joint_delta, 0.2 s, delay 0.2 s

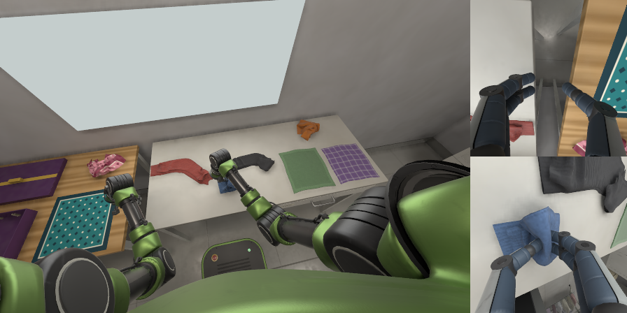R joints -26 11 86 13 -92 111, 493 -56 863, 5 -45 -89, 10 -89 45, 4, tips 0 -15 145, 12 6 147, -12 6 148. L joints 25 1 100 -36 -82 -118, 440 455 882, 0 0 -100, 3 100 0, 42, tips 0 30 145, 12 -29 147, -12 -29 147. Torso joints 708. Base. Head -11 57. Camera 102 -12 1701, 53 -10 -84, -19 -98 0

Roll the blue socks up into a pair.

R440524430422517513496t500526487i500479489m500477487 L500500500500500500501t500500500i500500500m500500500 B500500500
